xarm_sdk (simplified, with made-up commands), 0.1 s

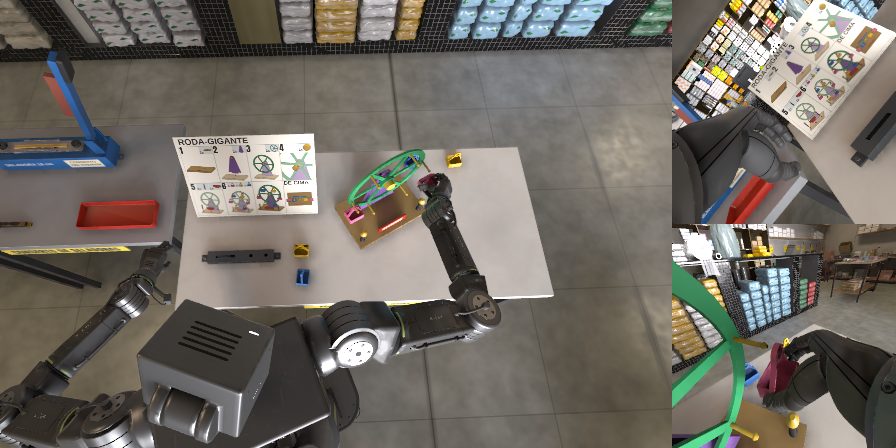R 421 -648 184, 69 10 -72, 16 -99 2, 46, tips 13 9 105, 20 68 105, 5 68 105, -8 35 47, -18 34 43. L 497 177 161, 36 -9 -93, -78 51 -36, 28, tips 13 -19 104, 20 -59 105, 5 -60 105, -8 -34 55, -18 -32 50. Base. Camera 33 -164 1228, 33 -14 -93, -38 -93 1
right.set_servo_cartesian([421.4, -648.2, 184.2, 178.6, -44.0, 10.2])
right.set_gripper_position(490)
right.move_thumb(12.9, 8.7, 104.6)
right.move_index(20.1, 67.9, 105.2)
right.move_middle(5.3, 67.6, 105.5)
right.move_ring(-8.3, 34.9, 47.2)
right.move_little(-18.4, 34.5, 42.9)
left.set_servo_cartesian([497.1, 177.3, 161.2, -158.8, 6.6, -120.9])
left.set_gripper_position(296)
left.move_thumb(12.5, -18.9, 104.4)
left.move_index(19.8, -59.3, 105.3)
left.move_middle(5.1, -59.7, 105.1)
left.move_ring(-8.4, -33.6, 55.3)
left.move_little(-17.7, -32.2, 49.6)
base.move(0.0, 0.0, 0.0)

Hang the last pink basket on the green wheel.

right.set_servo_cartesian([423.7, -652.1, 186.2, 178.5, -44.2, 9.6])
right.set_gripper_position(335)
right.move_thumb(13.8, 21.7, 103.2)
right.move_index(19.8, 62.3, 105.1)
right.move_middle(5.2, 59.6, 104.1)
right.move_ring(-8.4, 35.1, 47.0)
right.move_little(-17.9, 33.7, 43.6)
left.set_servo_cartesian([496.8, 177.5, 161.3, -158.8, 6.6, -121.0])
left.set_gripper_position(292)
left.move_thumb(12.6, -18.8, 104.4)
left.move_index(19.7, -58.9, 105.3)
left.move_ring(-8.5, -34.1, 55.4)
left.move_little(-18.2, -32.4, 49.3)
base.move(-0.1, -0.2, 0.0)
